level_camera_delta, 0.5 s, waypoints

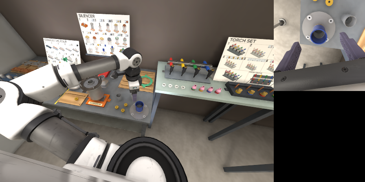R -21 418 350, 0 100 0, -18 0 98, 80. Base. Head 11 49. Camera 609, 0 75 66, 100 0 0

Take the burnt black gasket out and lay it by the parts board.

R351474511499431500460 B500500500 E500500
